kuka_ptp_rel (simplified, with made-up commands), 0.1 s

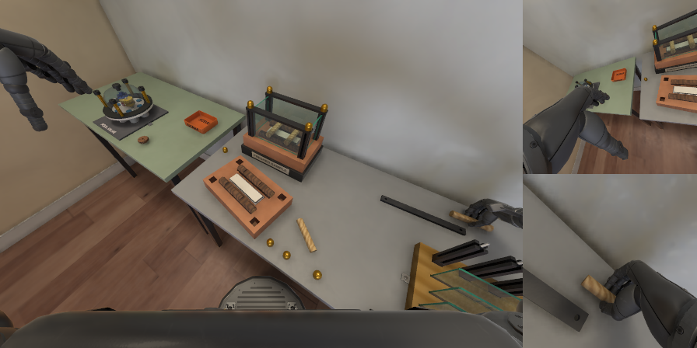R joints 35 69 -61 26 133 -33 -46, 353 -780 19, 0 0 -100, 91 -42 0, 22, tips 15 24 124, 21 62 125, 4 60 126, -13 59 121, -28 65 110. L joints 87 73 -38 116 85 -106 37, 370 356 473, 0 0 -100, -100 0 0, 96, tips 15 12 123, 21 -106 124, 4 -106 125, -13 -107 122, -28 -104 102. Torso joints 365. Base. Head 0 51. Camera 68 -2 651, 62 0 -78, 0 -100 0

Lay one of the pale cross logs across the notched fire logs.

R: GRIP(4.9)
R: SET_thumb({thumb_x 1.0, thumb_y 5.0, thumb_z -2.0})
R: SET_index({index_x 0.0, index_y -2.5, index_z -1.1})
R: SET_middle({middle_x -0.1, middle_y -1.2, middle_z -1.2})
